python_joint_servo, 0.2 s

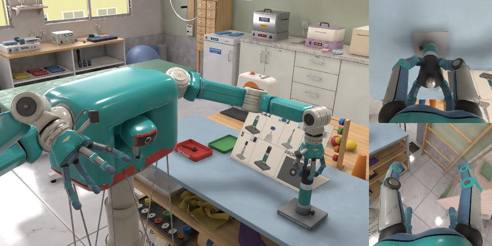R joints 8 81 37 143 -91 85 -27, 350 -353 446, 74 20 -64, -2 -95 -31, 126, tips 0 -73 123, 72 0 123, 0 72 123, -72 0 123. L joints 57 54 -43 71 73 -96 57, 545 394 184, 0 0 -100, -82 -57 0, 35, tips 0 24 123, 24 0 123, 0 -25 123, -24 0 123. Torso joints 552. Base. Camera 906 -789 869, -56 73 -39, 79 61 0
right.servo_j([0.145, 1.420, 0.651, 2.488, -1.587, 1.488, -0.475])
right.gripper.move(0.126)
right.move_thumb(0.000, -0.073, 0.123)
right.move_index(0.072, 0.000, 0.123)
right.move_middle(0.000, 0.072, 0.123)
right.move_ring(-0.072, 0.000, 0.123)
left.servo_j([0.988, 0.936, -0.757, 1.243, 1.267, -1.677, 0.999])
left.gripper.move(0.035)
left.move_thumb(0.000, 0.024, 0.123)
left.move_index(0.024, 0.000, 0.123)
left.move_middle(0.000, -0.025, 0.123)
left.move_ring(-0.024, 0.000, 0.123)
torso.move(0.552)
base.move(0.000, 0.000, 0.000)

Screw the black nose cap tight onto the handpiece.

left.servo_j([1.003, 0.943, -0.785, 1.237, 1.286, -1.666, 0.547])
left.gripper.move(0.020)
left.move_thumb(0.000, 0.011, 0.118)
left.move_index(0.007, 0.000, 0.116)
left.move_middle(0.000, -0.009, 0.116)
left.move_ring(-0.007, 0.000, 0.116)
